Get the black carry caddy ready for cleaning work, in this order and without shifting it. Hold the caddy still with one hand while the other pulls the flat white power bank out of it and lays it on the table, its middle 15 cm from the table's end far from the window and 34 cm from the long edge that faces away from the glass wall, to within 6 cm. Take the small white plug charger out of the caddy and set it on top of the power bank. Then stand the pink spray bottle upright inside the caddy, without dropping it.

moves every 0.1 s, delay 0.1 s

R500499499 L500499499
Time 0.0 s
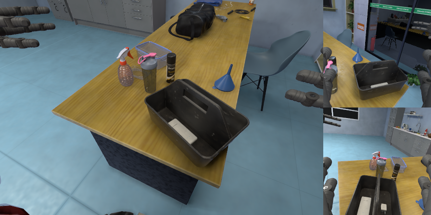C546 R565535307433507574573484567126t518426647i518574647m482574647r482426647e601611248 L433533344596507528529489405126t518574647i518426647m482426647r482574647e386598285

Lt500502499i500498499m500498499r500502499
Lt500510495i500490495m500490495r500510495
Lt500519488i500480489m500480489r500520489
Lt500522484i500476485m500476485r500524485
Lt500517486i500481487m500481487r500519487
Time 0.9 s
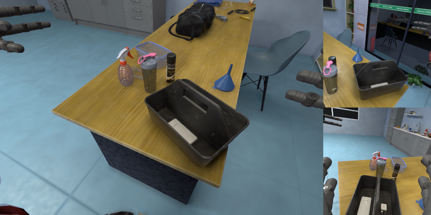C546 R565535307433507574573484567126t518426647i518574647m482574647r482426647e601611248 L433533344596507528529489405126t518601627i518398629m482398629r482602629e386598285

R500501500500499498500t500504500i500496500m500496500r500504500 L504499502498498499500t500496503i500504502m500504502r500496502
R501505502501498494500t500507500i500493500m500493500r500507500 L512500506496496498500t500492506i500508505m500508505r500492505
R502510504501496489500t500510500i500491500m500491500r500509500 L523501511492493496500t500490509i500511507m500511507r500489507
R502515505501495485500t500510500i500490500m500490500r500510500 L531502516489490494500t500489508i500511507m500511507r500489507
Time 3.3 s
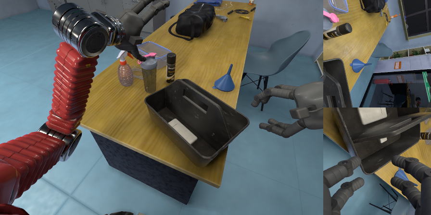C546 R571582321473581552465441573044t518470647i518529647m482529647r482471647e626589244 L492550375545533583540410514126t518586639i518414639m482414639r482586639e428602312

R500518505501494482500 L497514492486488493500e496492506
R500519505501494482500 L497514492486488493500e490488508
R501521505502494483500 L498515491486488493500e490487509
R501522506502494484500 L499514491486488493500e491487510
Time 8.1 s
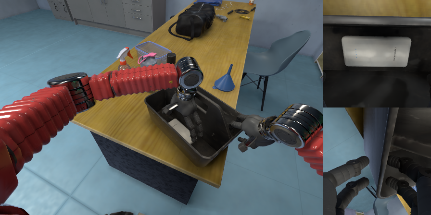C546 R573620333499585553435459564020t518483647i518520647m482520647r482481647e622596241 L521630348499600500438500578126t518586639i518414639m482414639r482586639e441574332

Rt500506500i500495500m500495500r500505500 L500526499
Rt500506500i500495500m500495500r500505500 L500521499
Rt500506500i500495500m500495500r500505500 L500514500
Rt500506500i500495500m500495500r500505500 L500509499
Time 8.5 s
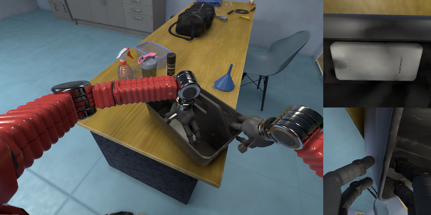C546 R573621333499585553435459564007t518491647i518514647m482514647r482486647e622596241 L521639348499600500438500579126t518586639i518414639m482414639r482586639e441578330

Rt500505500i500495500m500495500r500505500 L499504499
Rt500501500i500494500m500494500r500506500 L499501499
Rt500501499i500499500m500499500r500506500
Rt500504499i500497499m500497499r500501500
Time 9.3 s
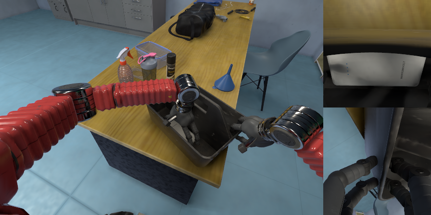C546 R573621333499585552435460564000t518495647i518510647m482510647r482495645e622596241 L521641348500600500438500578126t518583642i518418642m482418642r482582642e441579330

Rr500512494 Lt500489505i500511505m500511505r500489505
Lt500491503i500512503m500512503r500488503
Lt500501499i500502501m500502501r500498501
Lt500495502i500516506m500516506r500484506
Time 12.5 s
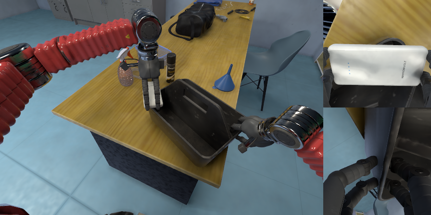C546 R573621333499585552435460564000t518495647i518509647m482509647r482495645e622596241 L487599365500600500494500600126t518576645i518426646m482426646r482576645e413554332

L467502516501520501500
L469507515501520500500
L470510513500519500500
L473515512500519500500
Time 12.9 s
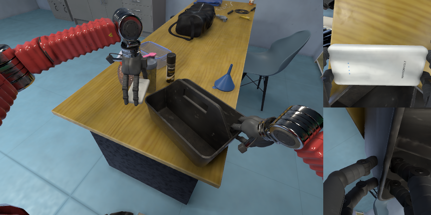C546 R573621333499585552435460564000t518495647i518509647m482509647r482495645e622596241 L474602372500600500523500597126t518576645i518426646m482426646r482576645e405554328

L476519512500519500500
L478524511500520500500
L479528510501520500500
L481531508501520500500
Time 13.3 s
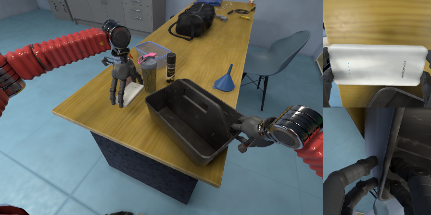C546 R573621333499585552435460564000t518495647i518509647m482509647r482495645e622596241 L464613377500600500550500587126t518576645i518426646m482426646r482576645e400556325

L482535507500520500500
L483536507500519500500
L484534508501518500500
L487530506501514500500
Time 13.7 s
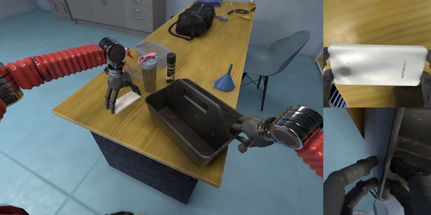C546 R573621333499585552435460564000t518495647i518509647m482509647r482495645e622596241 L457629380500600500572500569126t518576645i518426646m482426646r482576645e399561323

Rr500509496 L492525503500509500500
L496521501500505500500
L499518500t500475506i500535506m500535506r500457507
L500513499
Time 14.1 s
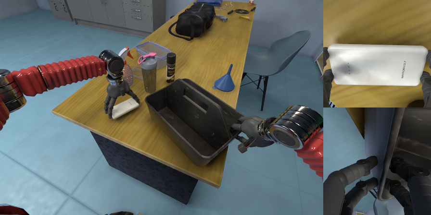C546 R573621333499585552435460564000t518495647i518509647m482509647r482495646e622596241 L455639382500600500578500562126t518575645i518426646m482426646r482576645e400565322

L500509499
hold
L500499499
hold
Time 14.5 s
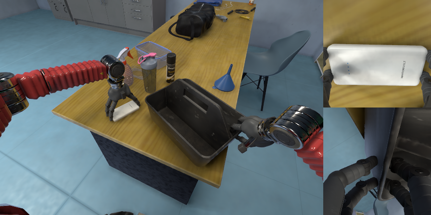C546 R573621333499585552435460564000t518495647i518509647m482509647r482494646e622596241 L455642382500600500578500562126t518575645i518425646m482425646r482575646e400566322

hold
Rt500507497i500490496m500491496r500505498 L500500499t500488504i500518505m500518505r500479506
Rt500499500i500499500m500499500r500501500 Lt500499500i500500501m500500501r500500501
Ri500501500m500501500r500499500 Lt500501500i500499500m500499500r500501500
Lr500500499
Rt500500499i500501499m500501499r500499499 Lt500501500i500501500m500501500r500500499
Rt500499500r500499500 Li500500499m500500499r500501499
Rt500495500i500504500m500504500r500495500 Lt500504498i500496497m500496497r500505497
Rt500489500i500507500m500508500r500491501 Lt500507496i500493495m500493495r500509494
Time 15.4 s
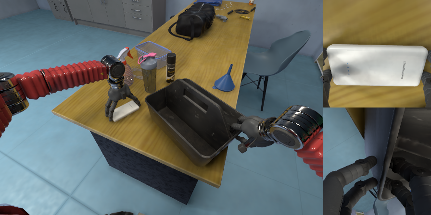C546 R573621333499585553435459564004t518492647i518512647m482512647r482492646e622596241 L455642381500600500578500563126t518578644i518422644m482422644r482578644e400566322

Rt500488499i500510500m500510500r500488501 Lt500508495i500491495m500491495r500511493
Rt500489500i500511500m500511500r500487501 Lt500506496
Rt500493500r500491500 Lr500504498
Ri500503500m500503500r500496500 Lt500501499i500499499m500499499r500500499
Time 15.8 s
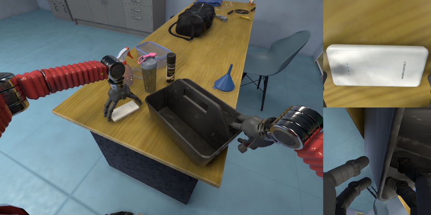C546 R573621333499585553435459564028t518478647i518523647m482523647r482479647e622596241 L455642381500600500578500563126t518587639i518414639m482414639r482589637e400566322

Lr500498501
Rm500499500
Lr500499501
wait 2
R500493498 L499489499500502500500t500496502i500504502m500504502r500497502
R500488497 L500477499500503500500t500493505i500507505m500507505r500494505
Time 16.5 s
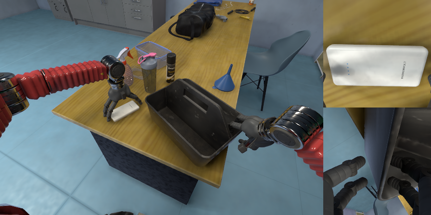C546 R573621333499585553435460564033t518476647i518525647m482524647r482477647e622596241 L455642381500600500578500562126t518587639i518413639m482413639r482587638e400566322

R500480496 L503463499500505500500t500490506i500510506m500510506r500491506
R501475495 L507453498500509500500t500490506i500511506m500511506r500489506
R506474491 L513447498500513500500t500491504i500512504m500511504r500488505
R514477487 L517446497499516500500t500493502i500510502m500510502r500488503
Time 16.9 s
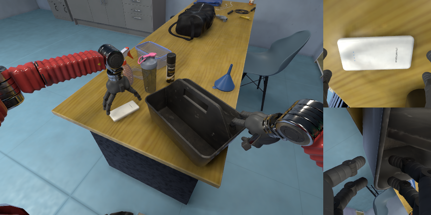C546 R573612331499585553435459564032t518476647i518524647m482524647r482477647e624593242 L457626381500600500584500554126t518575646i518424645m482424645r482577645e399559324

R525480481 L521446496499518500500t500494500i500509501m500510501r500490501
R535483476 L522444497499519500500t500496500i500509500m500510500r500490500
R541485472 L524446496499519500500t500495500i500510500m500510500r500491500
R542485472 L526449496499519500500t500493500i500510500m500510500r500490500
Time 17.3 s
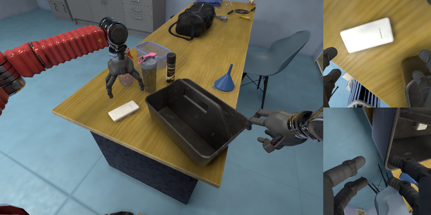C546 R585605323499585553435459564032t518476647i518524647m482524647r482477647e634585230 L465603380500600499595500530114t518567647i518438647m482438647r482563647e404551328

R534487477 L528456495500519500500t500491500i500511500m500510500r500489500
R524491484 L531461495500519500500t500491500i500511500m500511500r500489500
R512495491 L535468495499519500500t500491500i500511500m500511500r500489500e528475512
L540473494499519500500t500492500i500511500m500511500r500489500e529470510
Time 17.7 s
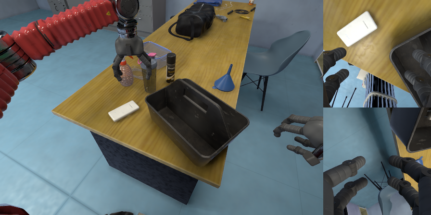C546 R598601314499585553435459564032t518476647i518524647m482524647r482477647e640577217 L478586378500600498600500502090t518556647i518451647m482451647r482550647e415543333

L542480494500519500500t500492500i500505500m500505500r500496500e532475509
L545485493500519500500t500491500i500505500m500505500r500496500e538484509
L549492492499518500500t500491500r500496500
L554497492500519500500t500501500i500504500m500504500
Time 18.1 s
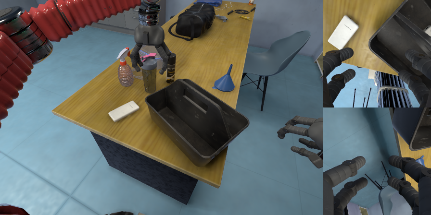C546 R598601314499585553435459564032t518476647i518524647m482524647r482477647e640577217 L496579376498600498597501475070t518545647i518459647m482459647r482542647e431536337

L556501492500519500500t500493499i500516498m500516498r500483498
L557503492500519500500t500498500i500501500m500501500r500499500
L556504492500519500500t500496500r500503500
L557506491500519499500t500499500
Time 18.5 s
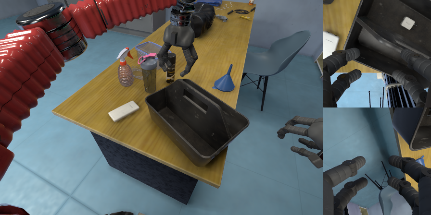C546 R598601314499585553435460564032t518476647i518524647m482524647r482477647e640577217 L520580373497600497586501449058t518540647i518466646m482466646r482534647e453535337

L550510492500517499500m500496500
L542517493500515500500
L530529495500513500500i500499500m500499500
L518541497500510499500
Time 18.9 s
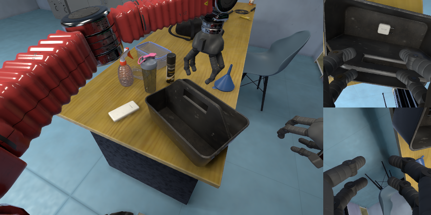C546 R598601314499585553435460564032t518476647i518524647m482524647r482477647e640577217 L540586370496600497571501430062t518539647i518462647m482461647r482539647e471538334

L507551498500508499500
L501553499500506499500
L500545499500505500500
L500533499501503500500
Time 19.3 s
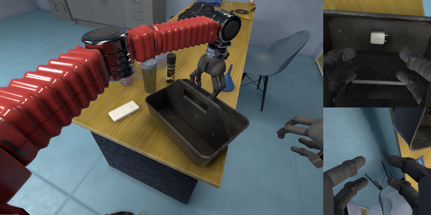C546 R598601314499585553435459564032t518476647i518524647m482524647r482477647e640577217 L543608369497600497563500422062t518539647i518461647m482461647r482539647e473549333

L500515499
hold
hold
hold
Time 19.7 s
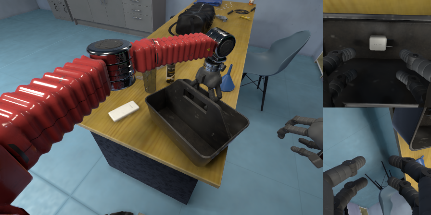C546 R598601314499585553435459564032t518476647i518524647m482524647r482477647e640577217 L543614369497600498561500421062t518539647i518461647m482461647r482539647e473551333

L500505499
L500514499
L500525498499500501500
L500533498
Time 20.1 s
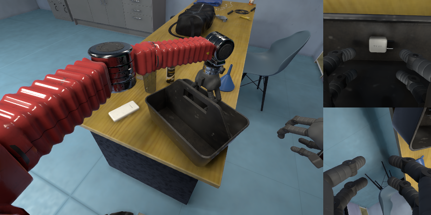C546 R598601314499585553435459564032t518476647i518524647m482524647r482477647e640577217 L543620369496600497561500421062t518539647i518461647m482461647r482539647e474554332

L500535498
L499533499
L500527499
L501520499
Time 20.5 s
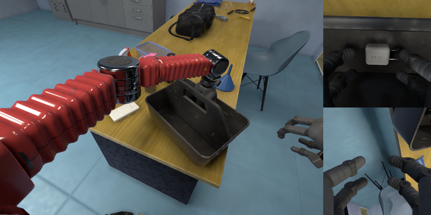C546 R598601314499585553435460564032t518476647i518524647m482524647r482477647e640577217 L544634369496600497561500421062t518539647i518461647m482461647r482539647e477561329

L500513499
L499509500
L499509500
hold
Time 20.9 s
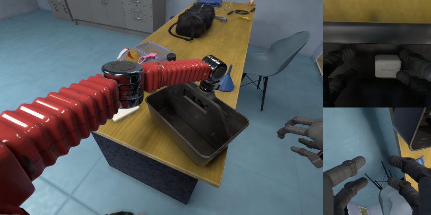C546 R598601314499585553435459564032t518476647i518524647m482524647r482477647e640577218 L544637369497600495561498421062t518539647i518461647m482461647r482539645e478562329

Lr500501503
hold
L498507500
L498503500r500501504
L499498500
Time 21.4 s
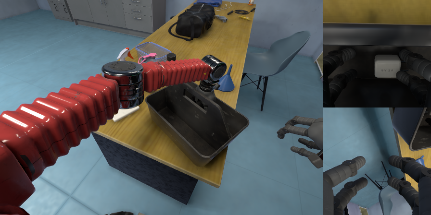C546 R598601314499585553435459564032t518476647i518524647m482524647r482477647e640577218 L544637369497600495561498421062t518539647i518461647m482461647r482539645e478562329

L500493499
L503489496r500501502
L507491492502501499500r500501500
L510499489502500498500r500500498
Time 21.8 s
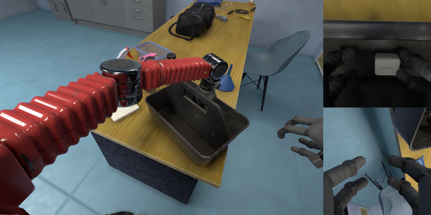C546 R598601314499585553435459564032t518476647i518524647m482524647r482477647e640577217 L545634368496600496561500421062t518539647i518461647m482461647r482540649e477561329

L507508492r500499498
L503512496
L500510499
L500507499
